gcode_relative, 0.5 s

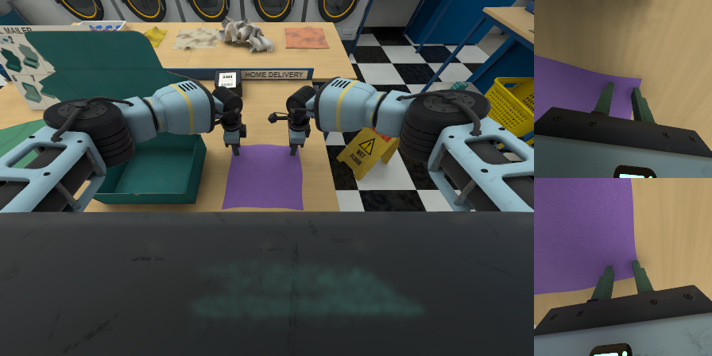R 575 -100 18, 1 1 -100, 100 -1 1, 33. L 578 117 14, 0 0 -100, 100 -1 0, 32. Base. Head 0 60. Camera 130 0 561, 50 0 -87, 0 -100 0

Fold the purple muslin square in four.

T1 G91 G1 X-0.5 Y-0.1 Z-7.2
T2 G91 G1 X0.1 Y-0.1 Z-4.2
